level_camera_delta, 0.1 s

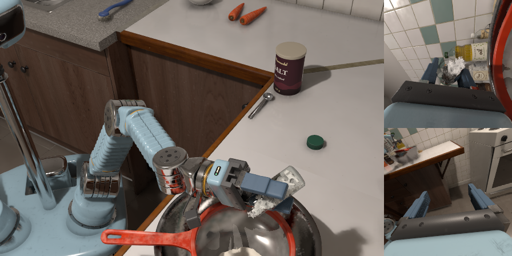R -765 746 581, 77 26 -58, -62 10 -78, 94. L 121 574 487, 86 -16 -49, 29 93 22, 46. Camera 1681, -4 64 76, 100 5 0

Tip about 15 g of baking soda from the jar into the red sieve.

R500500500500500500500 L476499488500500499490
